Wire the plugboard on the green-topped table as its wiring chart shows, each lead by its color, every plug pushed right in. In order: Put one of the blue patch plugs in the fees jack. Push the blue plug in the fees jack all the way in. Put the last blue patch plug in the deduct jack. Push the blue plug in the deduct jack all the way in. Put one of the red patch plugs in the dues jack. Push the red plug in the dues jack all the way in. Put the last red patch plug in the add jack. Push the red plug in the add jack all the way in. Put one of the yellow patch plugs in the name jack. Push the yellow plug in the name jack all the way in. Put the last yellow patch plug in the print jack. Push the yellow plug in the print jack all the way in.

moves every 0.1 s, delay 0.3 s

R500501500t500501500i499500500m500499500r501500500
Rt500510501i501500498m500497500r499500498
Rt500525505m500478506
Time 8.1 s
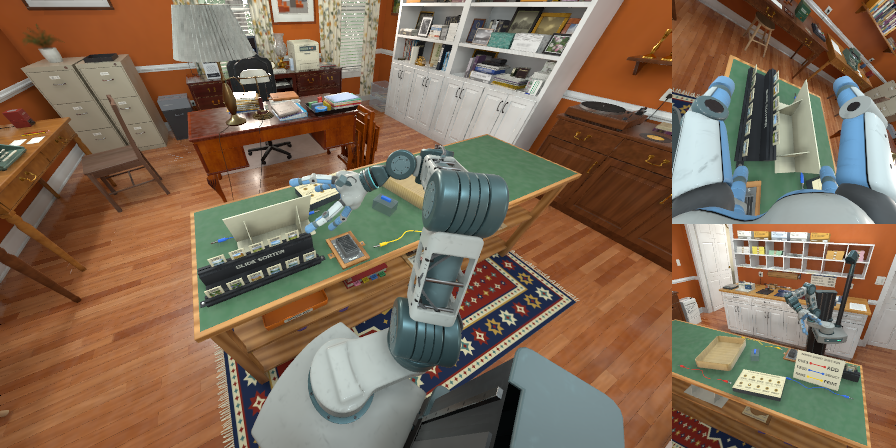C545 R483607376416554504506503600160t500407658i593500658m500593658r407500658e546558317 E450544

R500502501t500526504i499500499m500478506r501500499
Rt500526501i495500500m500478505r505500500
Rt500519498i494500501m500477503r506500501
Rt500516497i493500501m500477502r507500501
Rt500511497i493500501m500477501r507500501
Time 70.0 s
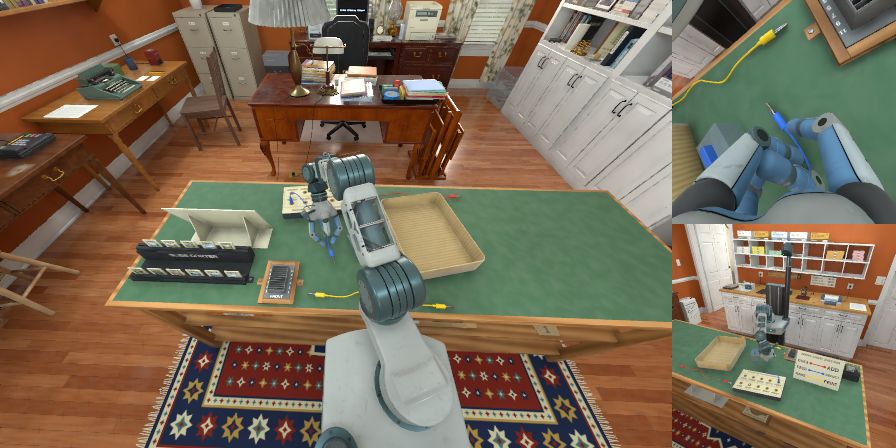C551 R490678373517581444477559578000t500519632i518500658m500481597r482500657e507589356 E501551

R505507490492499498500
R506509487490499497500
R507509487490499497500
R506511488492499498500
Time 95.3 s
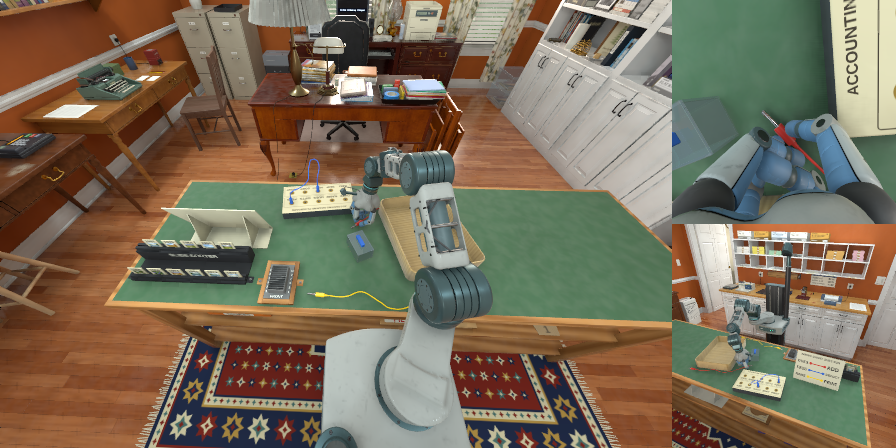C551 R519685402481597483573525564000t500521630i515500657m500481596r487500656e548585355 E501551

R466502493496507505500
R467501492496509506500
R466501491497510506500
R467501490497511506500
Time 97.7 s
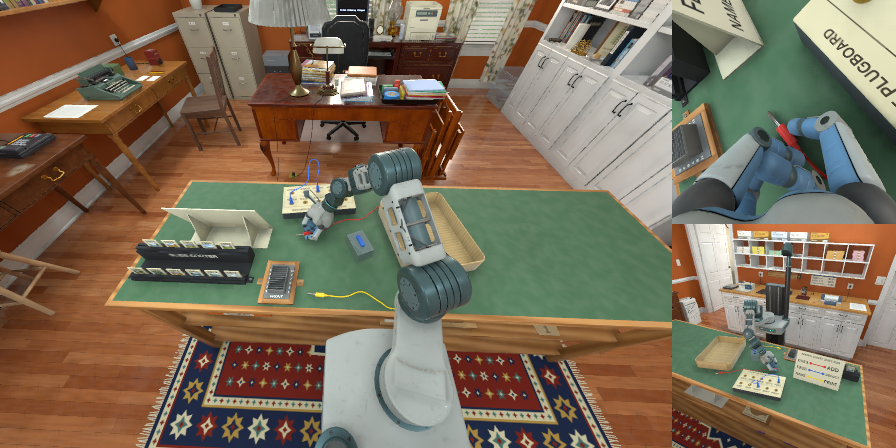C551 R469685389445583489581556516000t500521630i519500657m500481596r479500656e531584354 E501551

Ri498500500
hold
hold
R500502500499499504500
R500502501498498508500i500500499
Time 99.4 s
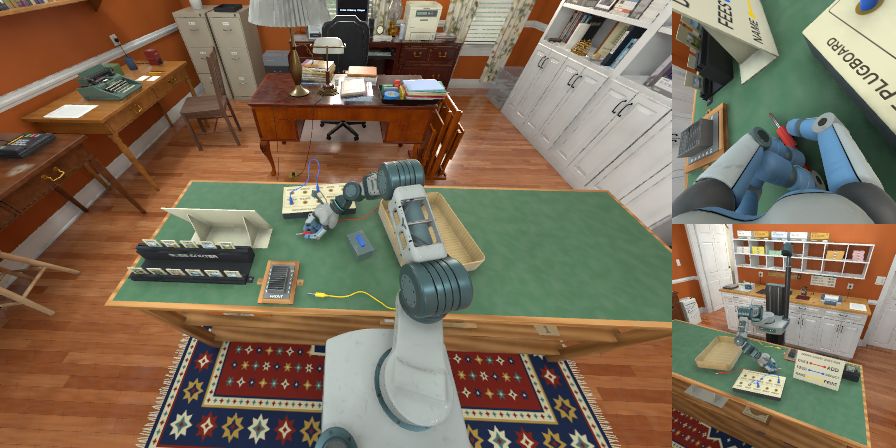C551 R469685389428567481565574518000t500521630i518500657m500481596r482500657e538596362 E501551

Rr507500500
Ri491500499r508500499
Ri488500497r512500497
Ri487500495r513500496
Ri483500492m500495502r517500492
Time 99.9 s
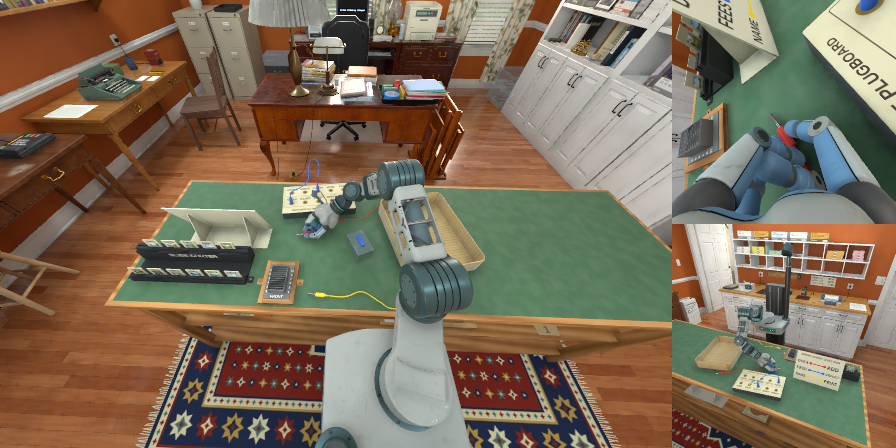C551 R469685389428567481565574518000t500521630i514500659m500481596r486500659e538596362 E501551

Ri482500491r517500491
hold
hold
R499501500
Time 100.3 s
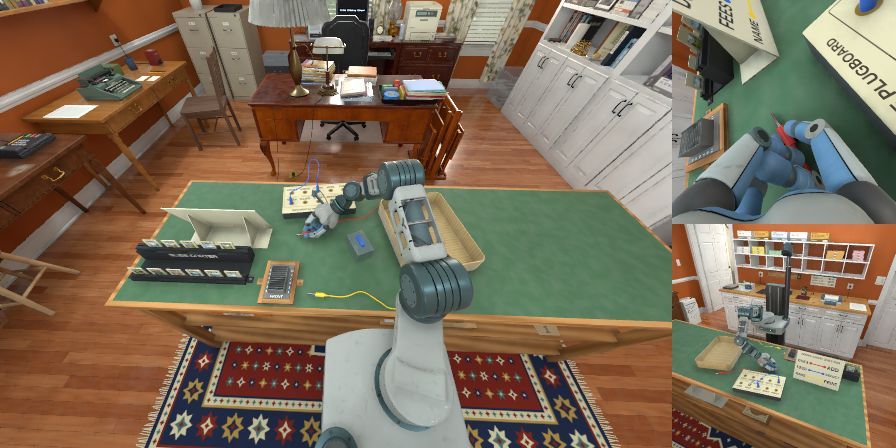C551 R469685389428567481565574518000t500520630i514500661m500481596r487500661e538596362 E501551

R499499500
R499494500500500499500
R500489500501500497500
R500484500502500493500
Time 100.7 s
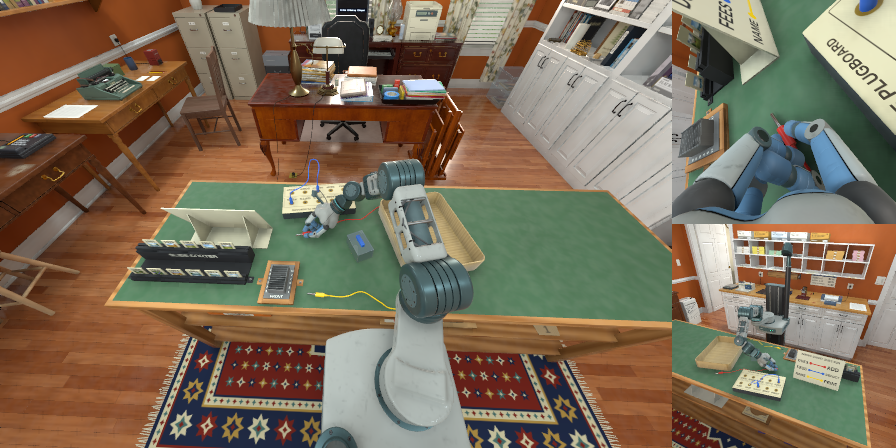C551 R469685389428567481565574517000t500520630i513500661m500481596r487500660e538595361 E501551

R499482499503500489500
R499481499503500488500
R499483500503500489500
R500490501502500493500
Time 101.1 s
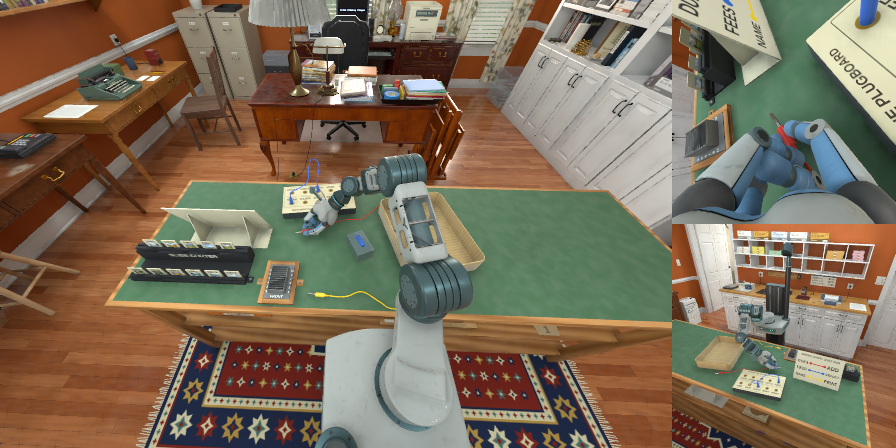C551 R469679389435574483571568519000t500520630i513500661m500481596r487500660e536587357 E501551

R499496500
hold
R500501500
hold
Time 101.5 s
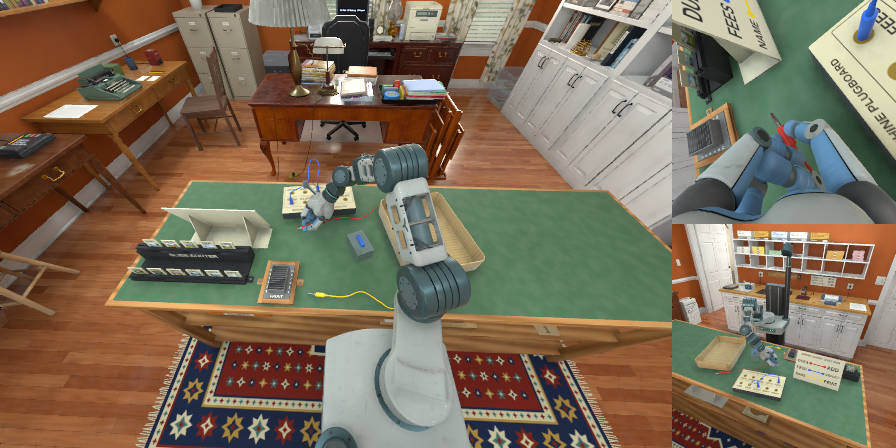C551 R469674390443581485578559521000t500520630i513500661m500481596r487500660e534581353 E501551

R501498499502498500500
R502492497505495500500
R503483494510491501500
R504475491514487502500
R505469489518483502500
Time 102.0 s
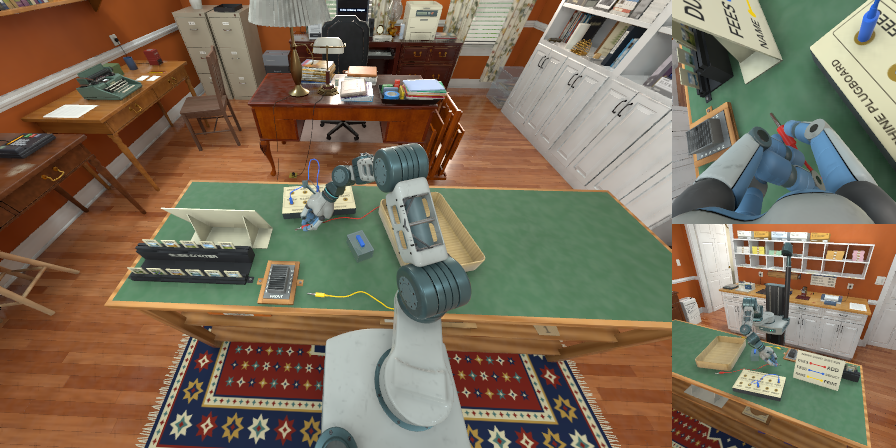C551 R469672389443581486577558525000t500520630i513500661m500481596r487500660e534579352 E501551

R506465488520480502500e516474469
R506463488522479502500e518475466
R507463487522479502500e518476466
R506464487522479501500e517478466
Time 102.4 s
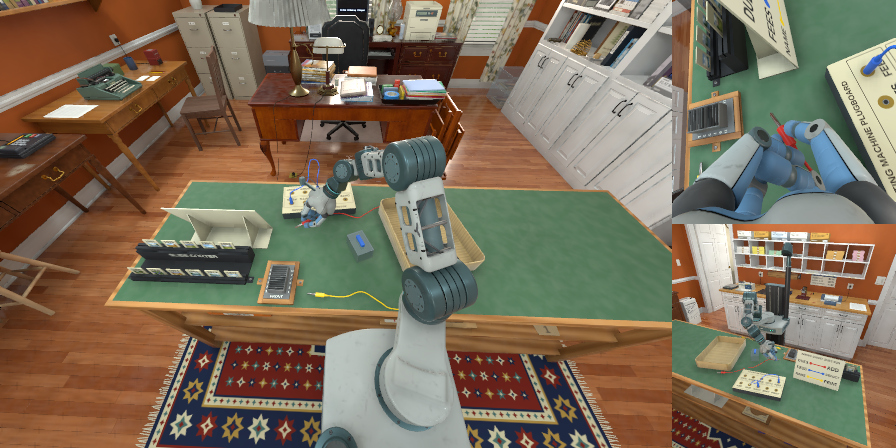C551 R470662386443582492568552551000t500520630i513500661m500481596r487500660e537571345 E501551

R505464488522478500500
R506465489522478500500
R506466489522479500500
R505467489522479499500
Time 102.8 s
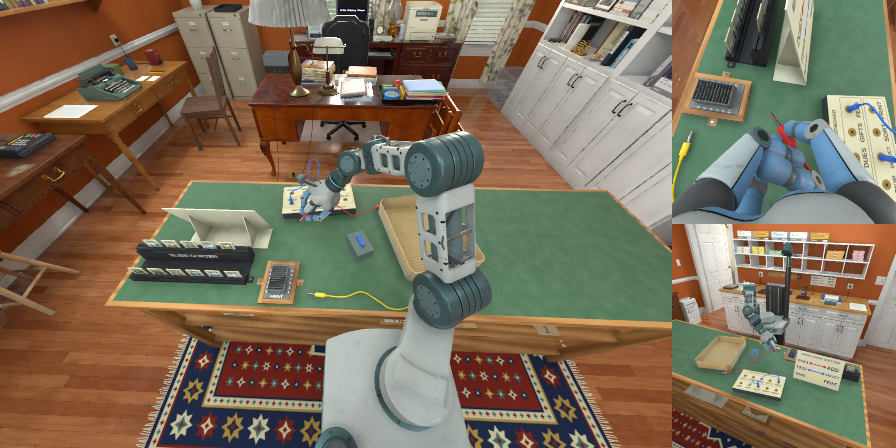C551 R473647381443582501547532582000t500520630i513500661m500481596r487500660e544562331 E501551

R505467489522479498500
R505468490522479498500
R506470491522479498500
R506471491522479498500
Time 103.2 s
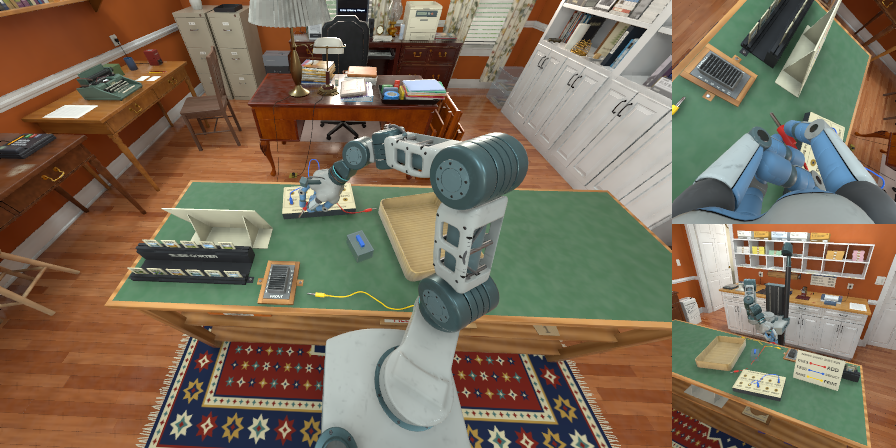C551 R475632376442580510519501598000t500520630i513500661m500481596r487500660e550556318 E501551

R505472492522479497500
R505473492522479496500
R504475493523479496500
R504475494523480496500
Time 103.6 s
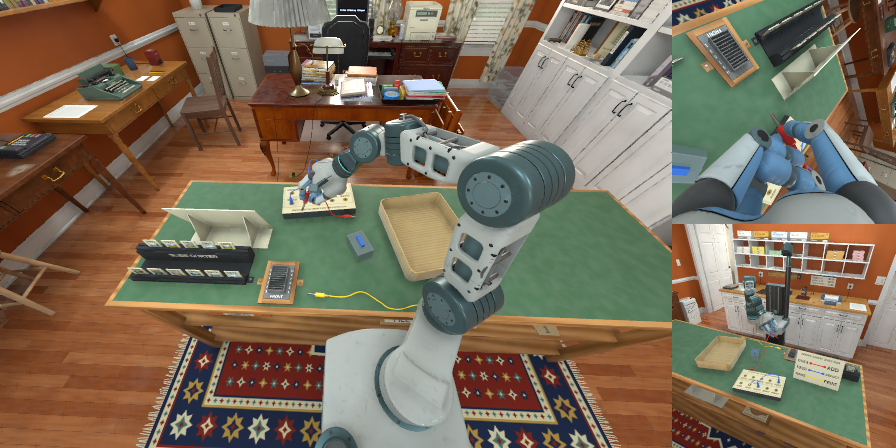C551 R478619373440578518489470595000t500520630i513500661m500481596r487500660e556552307 E501551

R505475494523480495500
R505474495522480495500
R506474495522480495500
R507474503520483495500
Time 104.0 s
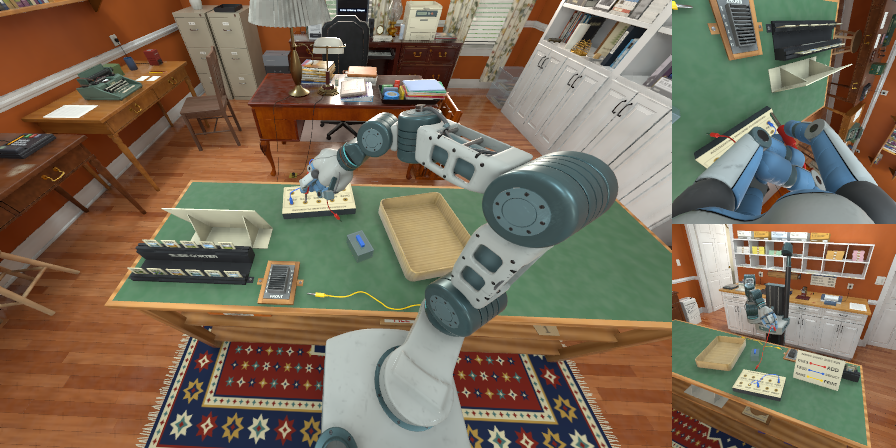C551 R480607370438574525461443572000t500520630i513500661m500481596r487500660e561551299 E501551

R510476516515488496500
R509492530508494498500
R505518539
R501538542
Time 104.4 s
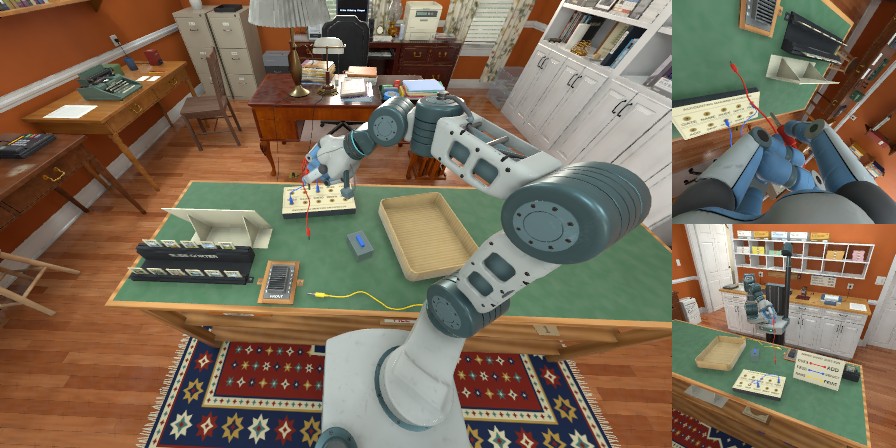C551 R483594372436570531441429538000t500520630i513500661m500481596r487500660e564551295 E501551

R499546542
R499548540
R498548538
R498549538
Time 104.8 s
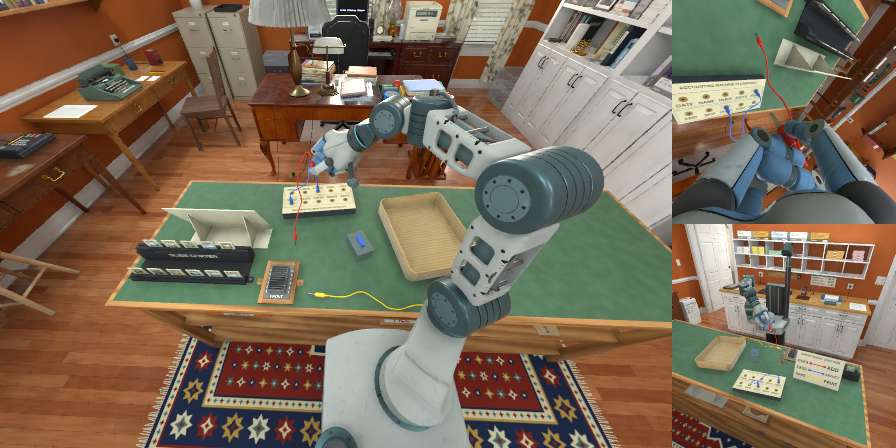C551 R484603386436570531439429535000t500520630i513500661m500481596r487500660e561552304 E501551

R498550537
R498550537e491524540
R497550537
R498550536
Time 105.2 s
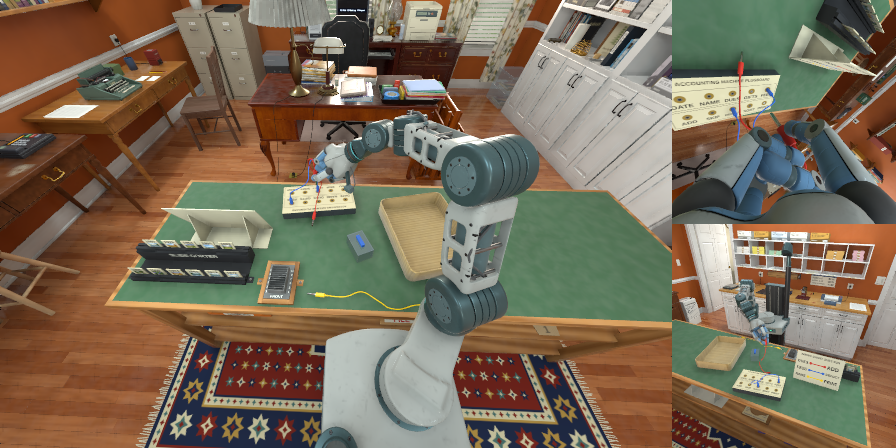C551 R483623402436570531439429535000t500520630i513500661m500481596r487500660e556557320 E501551

R497550536
R497547532
R498543527
R498536518
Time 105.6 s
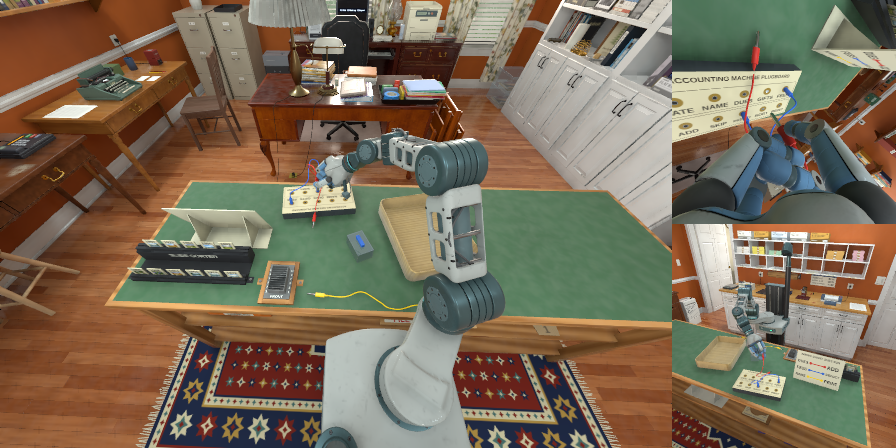C551 R482643417436570531439429535000t500520630i513500661m500481596r487500660e551568337 E501551

R499529509
R500519502
hold
R499503499
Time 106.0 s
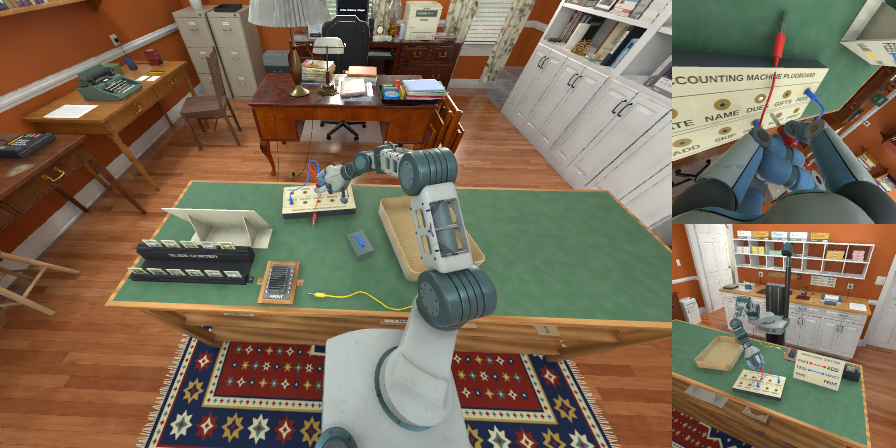C551 R481659427435570531440429535000t500520630i513500661m500481596r487500660e548580350 E501551

hold
hold
hold
hold
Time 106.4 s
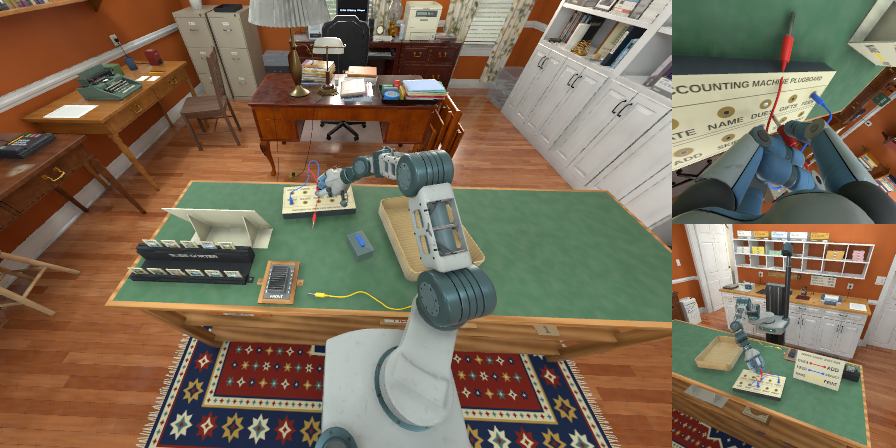C551 R481663427436570531440428535000t500520630i513500661m500481596r487500660e547583351 E501551

hold
R499500500
R499500500500499500500
hold
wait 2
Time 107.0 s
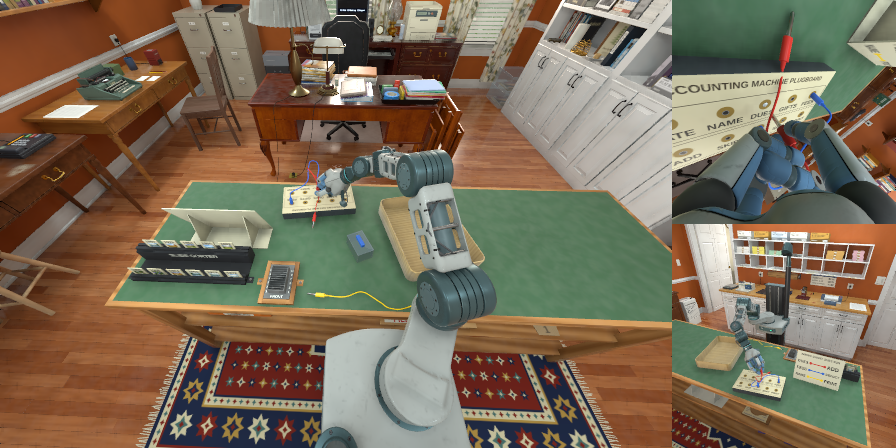C551 R481662427435570531440428535000t500520630i513500661m500481596r487500660e547583352 E501551

R501508499502501501500
R501514499504501502500
R501514499
R501510501
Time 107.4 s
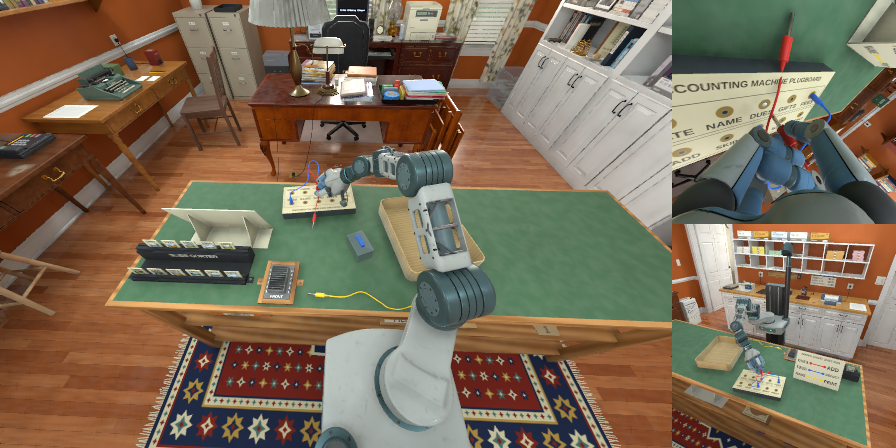C551 R481662427435570531440428535000t500520630i513500661m500481596r487500660e547583352 E501551

R500509500
R500509500
R500508500
R500508500
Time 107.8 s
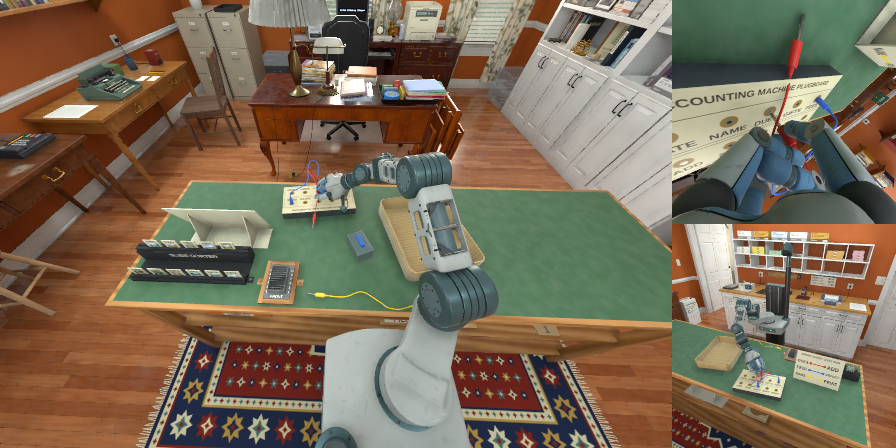C551 R481667427434567534441426533000t500520630i513500661m500481596r487500660e547585352 E501551

R500506500
hold
hold
hold
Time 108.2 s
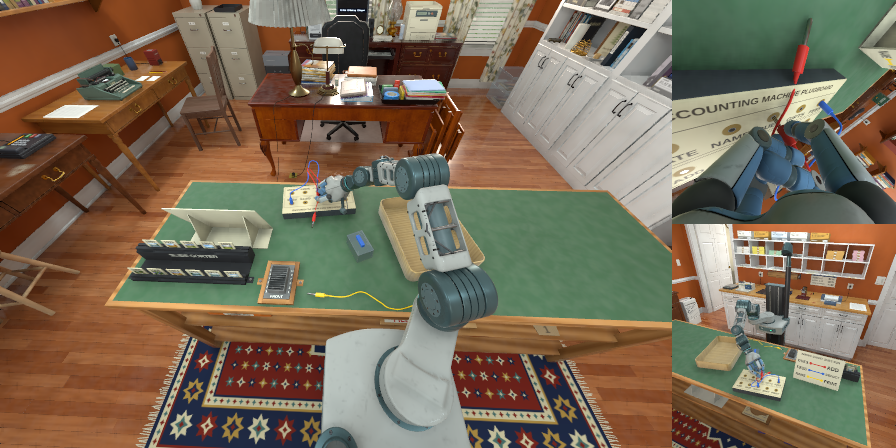C551 R481670427434567534441426533000t500520630i513500661m500481596r487500660e547586353 E501551

Ri507500501r491500500
Ri509500500
Rr491500500
Rr493500501
Ri501500500r498500500
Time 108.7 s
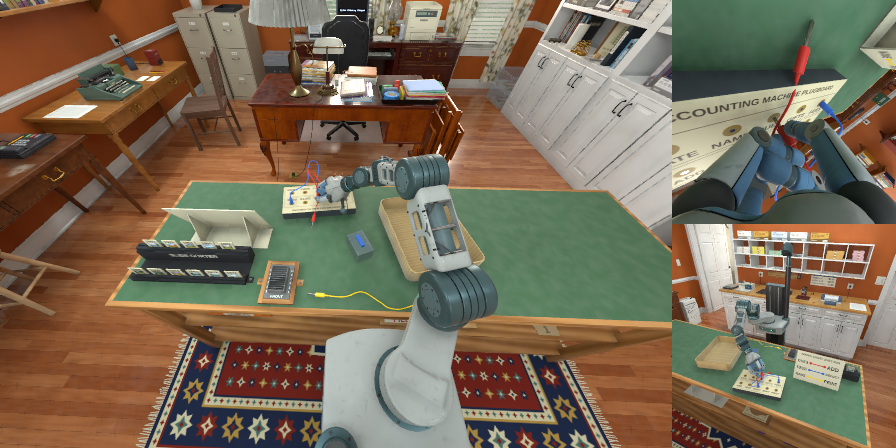C551 R481670427434567534441426533000t500520630i514500661m500481596r486500660e547587353 E501551

Ri500500498r499500499
Rr500500498
Ri500500498
Rr499500499
Ri501500499
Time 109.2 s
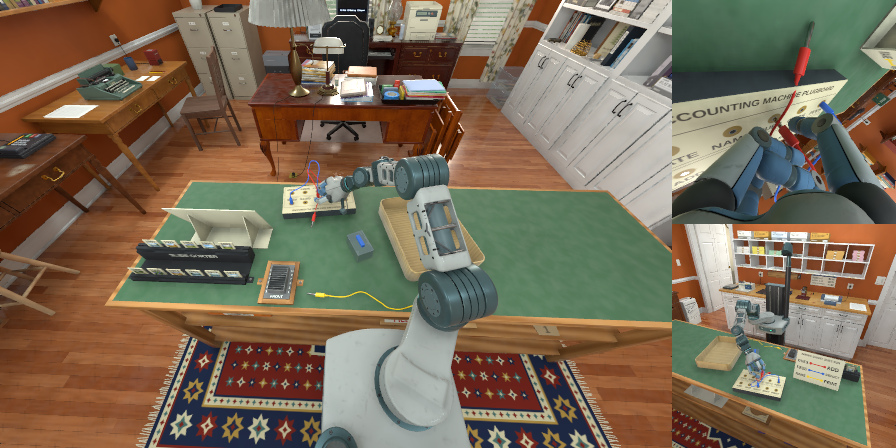C551 R481671427434567534441426533000t500520630i521500660m500481596r479500659e547587353 E501551

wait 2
R503499499r499500500
R504497497
R503493496501500500500
R499490497
R496489499501499500500
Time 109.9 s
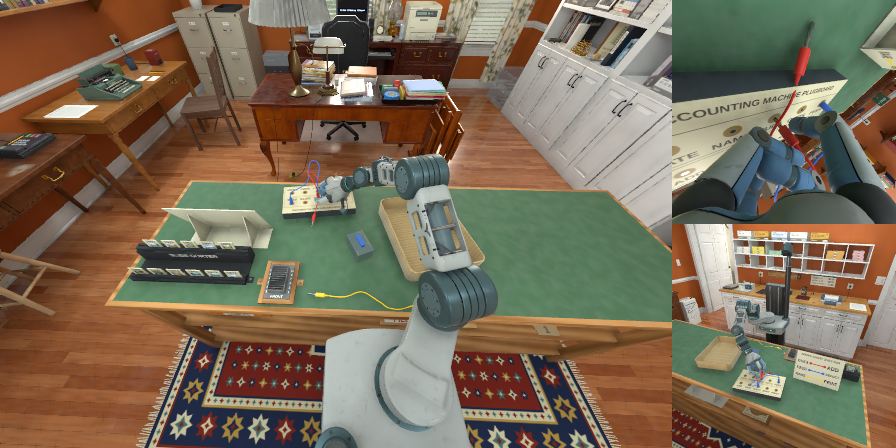C551 R482670426434568534441426533000t500520630i522500658m500481596r479500658e547586353 E501551

R496491500
R495494501
R495497501
hold
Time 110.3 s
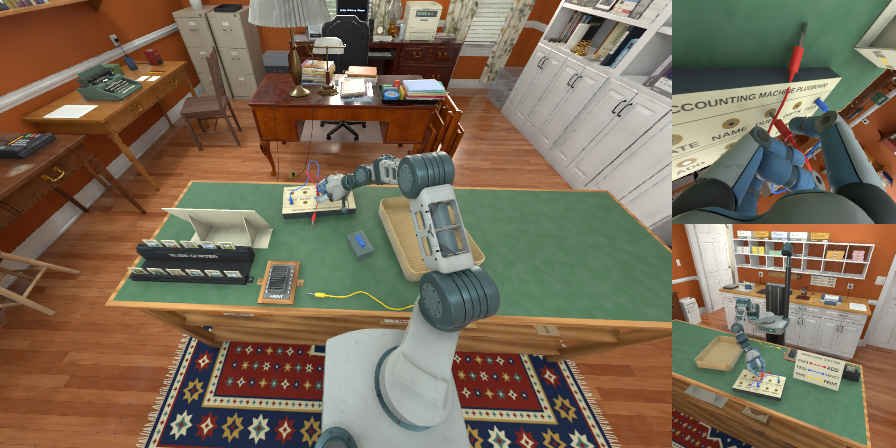C551 R482666425434567534441426532000t500520630i522500658m500481596r478500658e548584351 E501551

hold
hold
hold
R498502502
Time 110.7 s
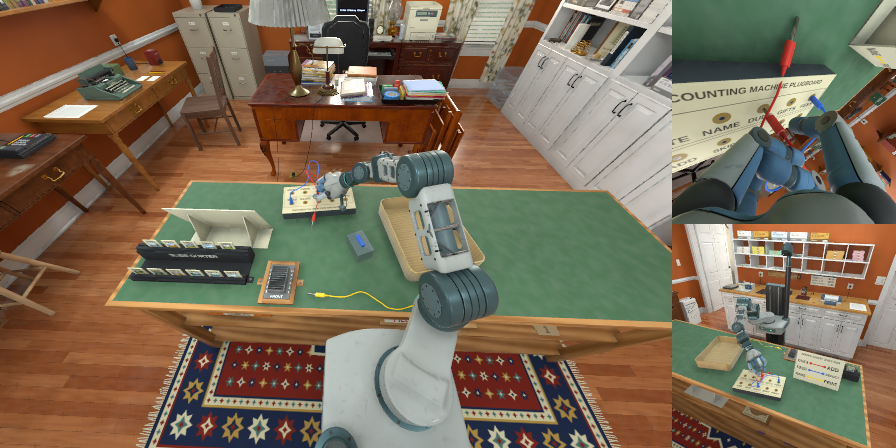C551 R480664426434567534441426531000t500520630i522500658m500481596r478500658e547583351 E501551

R497502504
hold
hold
hold
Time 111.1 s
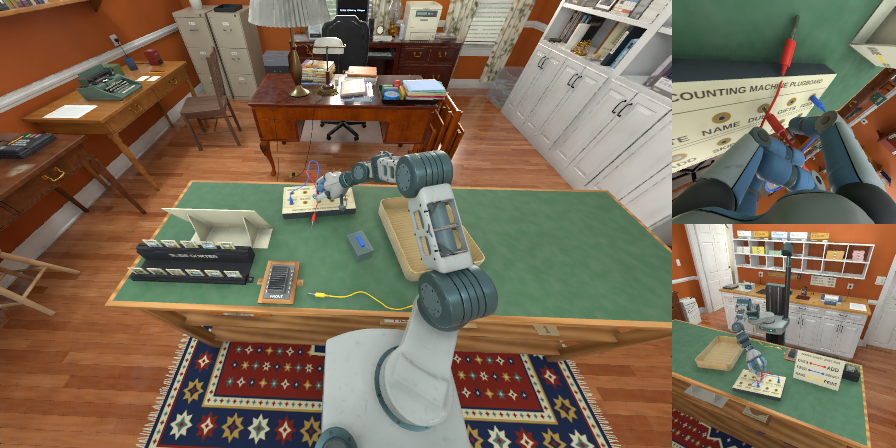C551 R479665426434567534441426531000t500520630i522500658m500481596r478500658e546583351 E501551

Ri491500500r509500500
Ri490500499r510500499
Ri489500499r511500499
Ri489500497r511500497
hold
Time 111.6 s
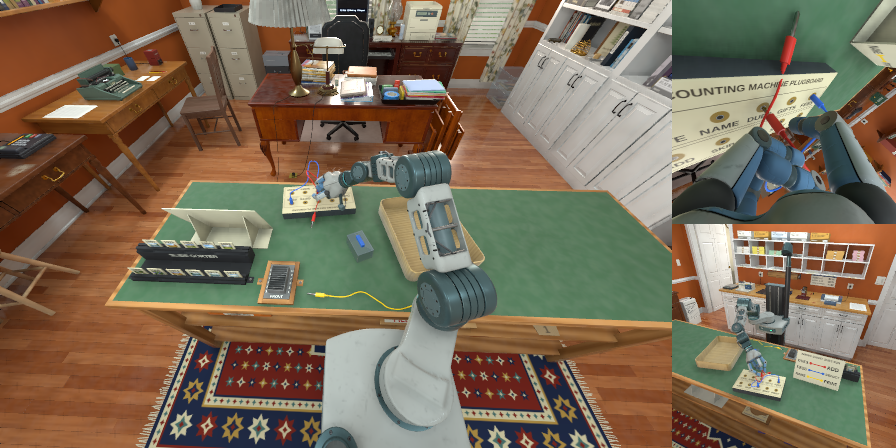C551 R479665427434567534441426531000t500520630i521500658m500481596r479500658e546584351 E501551

Ri489500495r510500495
Ri485500493r515500493
Ri483500491r517500491
Ri482500489r518500490
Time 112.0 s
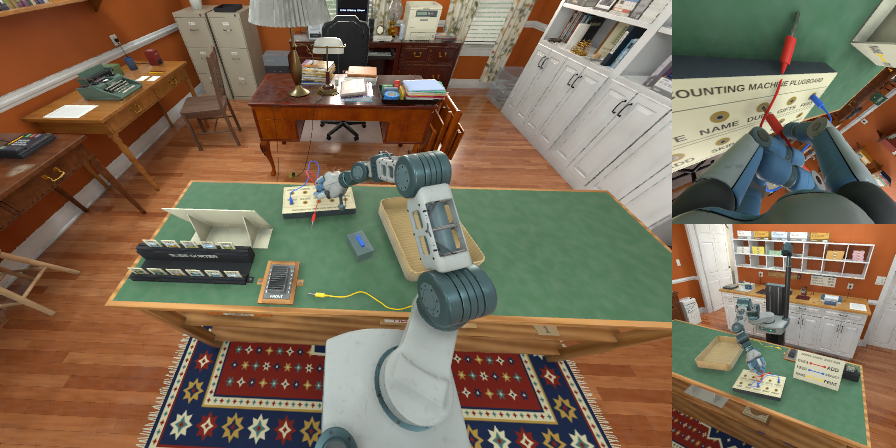C551 R479665427434567534441426531000t500520630i511500657m500481596r489500657e546584351 E501551

Ri481500489r519500489
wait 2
R501502501
R501503501
R501505501
R501507501
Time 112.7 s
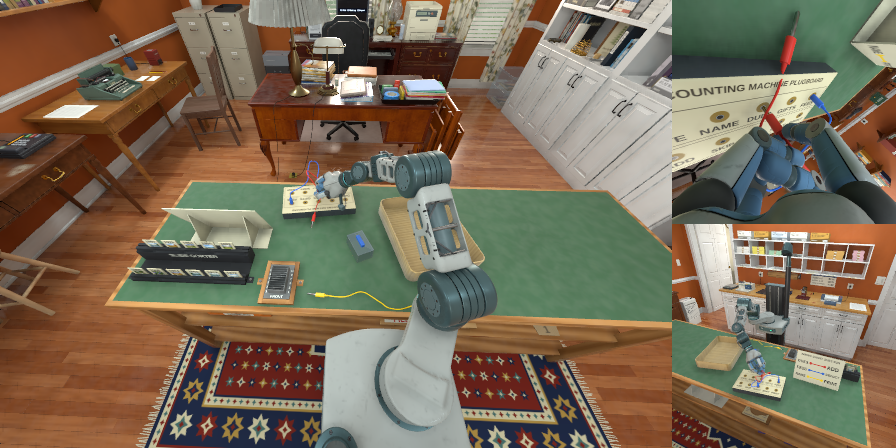C551 R479665427434567534441426531000t500520630i510500657m500481596r490500657e546584351 E501551

R501509501
R501512500
R500512500
R500512500
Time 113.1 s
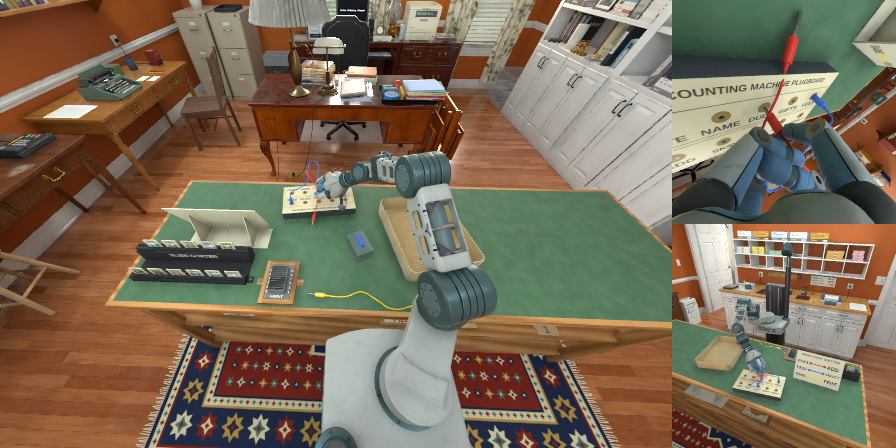C551 R480665427434567534441426531000t500520630i510500657m500481596r490500657e546584352 E501551

hold
Ri495500496r506500496
R501510499i491500494r510500494
Ri489500493r513500492
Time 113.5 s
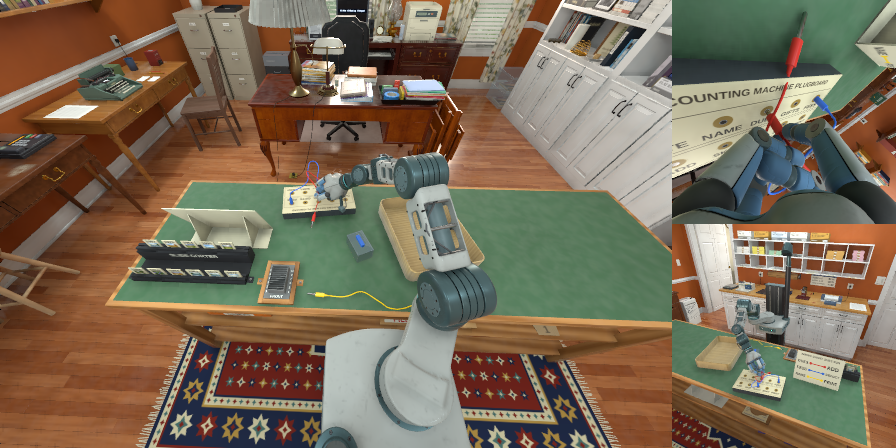C551 R479667428434566535441425530000t500520630i509500657m500481596r490500657e546586353 E501551

Ri484500490r516500490
Ri482500489r519500488
R501512499
R501516499
R501520499
R502520499
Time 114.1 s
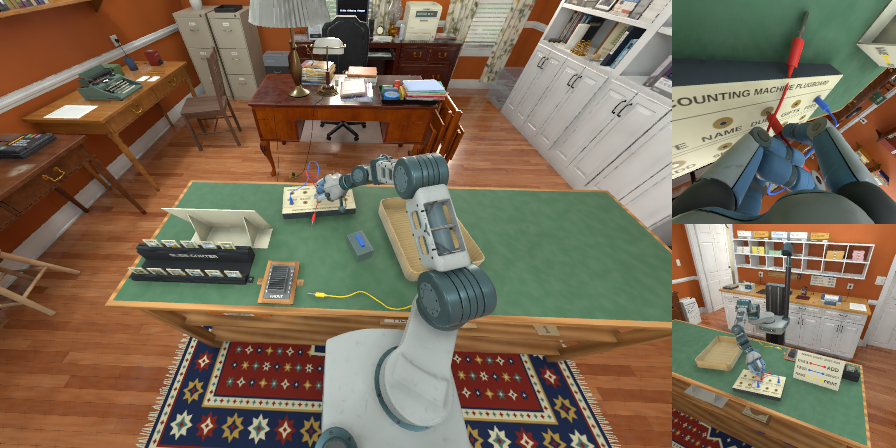C551 R479668428434566535441425530000t500520630i510500656m500481596r491500656e546586353 E501551

R502517499
hold
R502512499i494500498r505500498
R502504498i490500497r509500497
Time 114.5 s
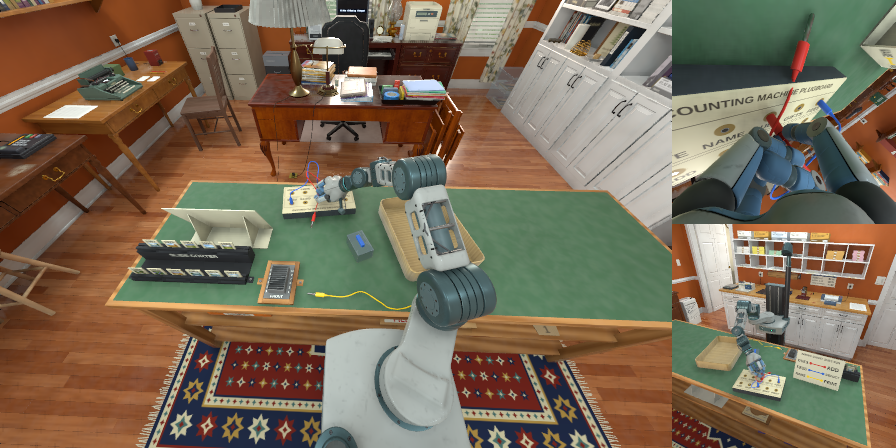C551 R479670428433566535442425530000t500520630i510500656m500481596r491500656e546588354 E501551

R502499499i488500495r513500495
R501497499i486500494r515500493
R501497499i483500491r518500490
Ri481500489r519500489
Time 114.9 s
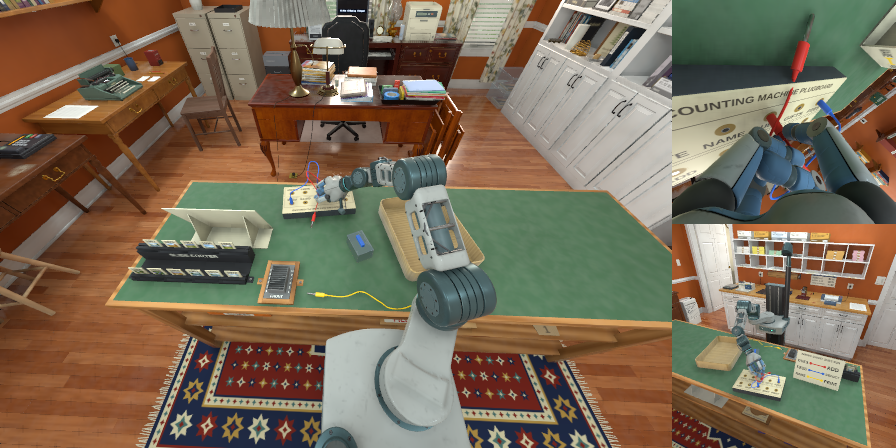C551 R479670428434566535441425531000t500520630i510500657m500481596r490500657e546587354 E501551

R501499500
R501500500
R501501500
hold
hold
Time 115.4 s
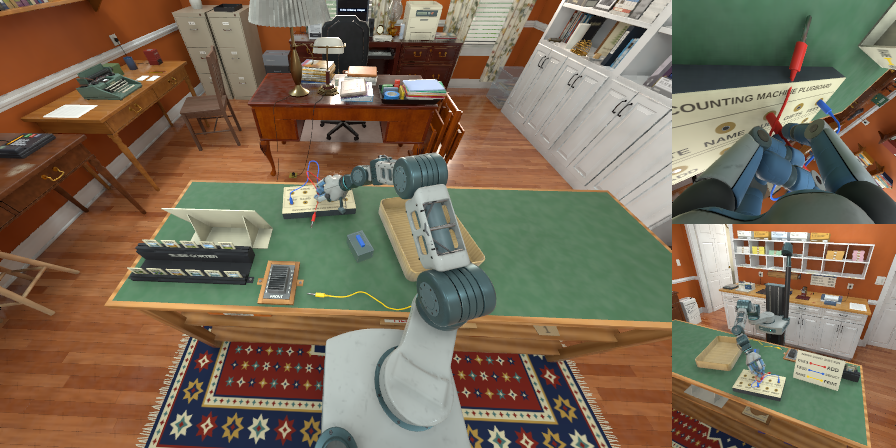C551 R480669427434567534441426532000t500520630i509500658m500481596r490500658e546586353 E501551

Ri509500500r491500500
hold
Ri509500500
Ri509500500r491500500
hold
Rr496500500
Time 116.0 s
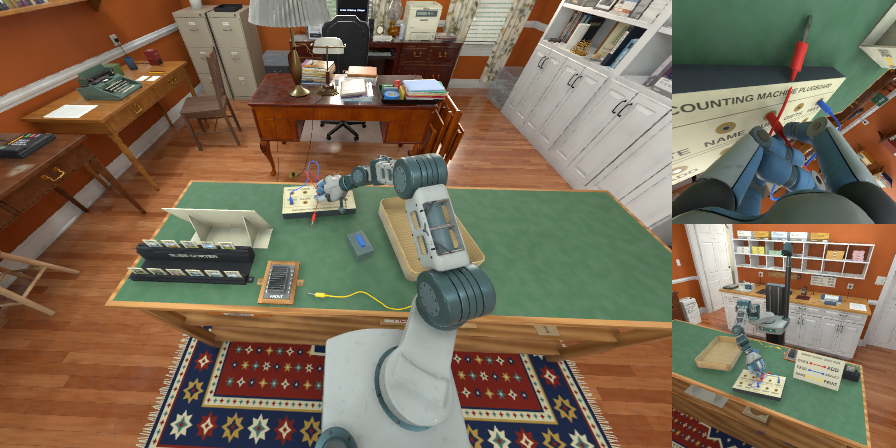C551 R480669427434567534441426531000t500520630i514500657m500481596r486500658e546586353 E501551

Ri501500500
hold
hold
R508499495
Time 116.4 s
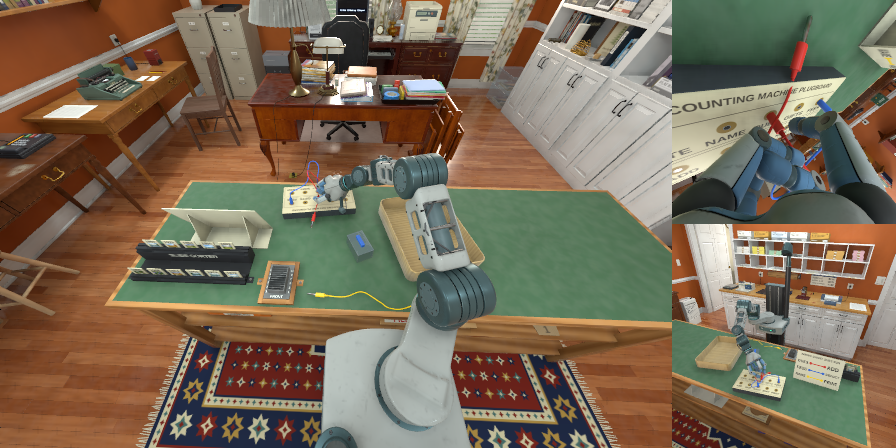C551 R480669427434567534441426531000t500520630i522500658m500481596r478500658e546586353 E501551

R516496491
R525490487
R527485486500501500500
R523477486496503499500
R515473488491506497500
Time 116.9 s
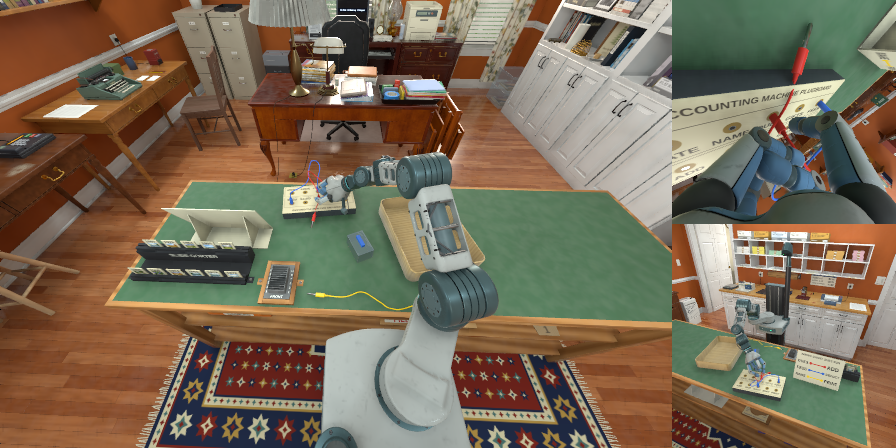C551 R483668425434567534441426531000t500520630i522500658m500481596r478500658e548584352 E501551

R502483491485511494500e493481484
R491497494480516492500
R485506495478520491500
R484507496479521490500
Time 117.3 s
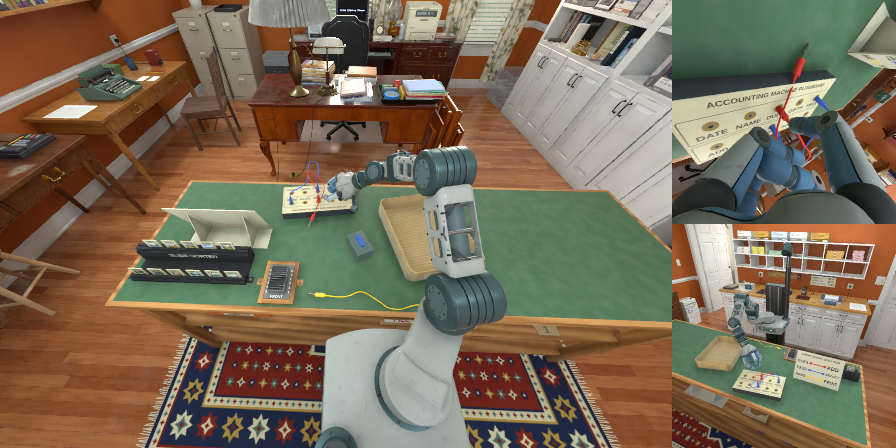C551 R492660420437570534441429538000t500520630i522500658m500481596r478500658e554575345 E501551

R484507494481522490500
R484507494483523490500
R483508493484524490500
R483508493485525489500
